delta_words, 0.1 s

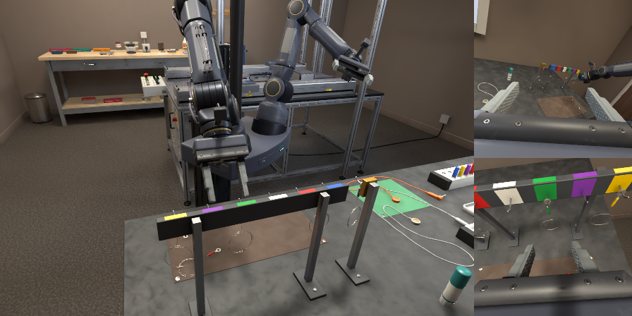R -10 332 485, 21 73 -65, -95 0 -30, 60. L 389 169 958, -29 7 -95, -91 -32 25, 110. Camera 525, 1 46 89, 100 -2 0

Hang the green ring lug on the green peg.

R left 14 down 2 away 36 tipaway 2 cw 4 open 10 L away 1 tipaway 0
